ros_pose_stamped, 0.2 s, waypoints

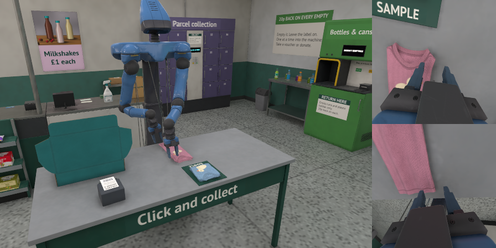R 257 -98 54, 3 21 -98, -1 -98 -21, 48. L 547 -99 52, 14 6 -99, -1 -100 -6, 48. Base. Camera 1941 -712 830, -84 43 -34, 46 89 -1
right_pose: {position: {x: 0.2572, y: -0.0981, z: 0.0536}, orientation: {x: -0.994, y: 0.006, z: -0.015, w: 0.107}}
right_gripper: {position: 0.0480}
left_pose: {position: {x: 0.5467, y: -0.0993, z: 0.0515}, orientation: {x: -0.997, y: 0.006, z: -0.069, w: 0.030}}
left_gripper: {position: 0.0479}
base: {forward: 0.0000, left: 0.0000, turn_left: 0.000}

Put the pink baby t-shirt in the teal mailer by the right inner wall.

right_pose: {position: {x: 0.2609, y: -0.1002, z: 0.0629}, orientation: {x: -0.995, y: -0.021, z: -0.016, w: 0.093}}
left_pose: {position: {x: 0.5436, y: -0.0873, z: 0.0619}, orientation: {x: -0.997, y: 0.031, z: -0.066, w: 0.017}}
base: {forward: 0.0001, left: 0.0001, turn_left: 0.000}
